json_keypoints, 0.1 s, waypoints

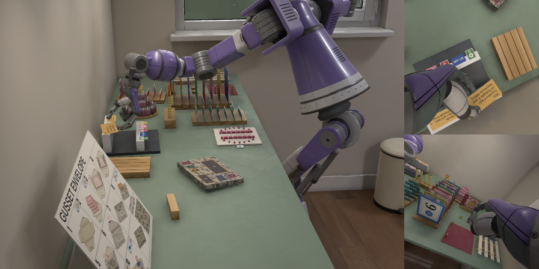R 394 -279 282, 2 14 -99, 81 58 10, 0, tips 33 78 94, 29 110 121, 5 40 64, -10 38 59. L 448 596 101, 40 71 -57, 49 36 79, 32, tips 15 -23 124, 24 -70 125, 6 -70 125, -10 -40 66. Base. Camera -805 1774 730, 55 -75 -37, -81 -59 -1
{"right": {"points": [391.6, -295.8, 401.2, 386.3, -284.5, 281.4, 402.4, -272.9, 283.5], "thumb": [33.0, 78.4, 94.2], "index": [28.6, 109.9, 121.2], "middle": [5.2, 39.7, 64.3], "ring": [-9.7, 38.0, 59.0]}, "left": {"points": [399.2, 510.1, 170.0, 460.4, 605.1, 121.9, 435.0, 586.1, 80.4], "thumb": [15.1, -23.1, 124.3], "index": [23.6, -70.4, 125.0], "middle": [6.3, -70.2, 125.3], "ring": [-9.9, -40.1, 65.9]}, "base": [0.0, 0.0, 0.000]}

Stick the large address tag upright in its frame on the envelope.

{"right": {"points": [391.8, -296.0, 401.8, 386.3, -285.0, 282.0, 402.5, -273.4, 284.0], "thumb": [33.0, 78.4, 95.0], "index": [28.6, 110.6, 121.0], "middle": [5.2, 39.7, 64.2], "ring": [-9.7, 37.1, 59.0]}, "left": {"points": [395.5, 513.1, 173.8, 458.5, 606.6, 125.1, 434.3, 586.6, 83.5], "thumb": [15.2, -23.1, 124.3], "index": [24.0, -69.8, 125.4], "middle": [6.3, -69.2, 124.7], "ring": [-9.9, -40.1, 65.2]}, "base": [-0.7, 0.1, 0.000]}
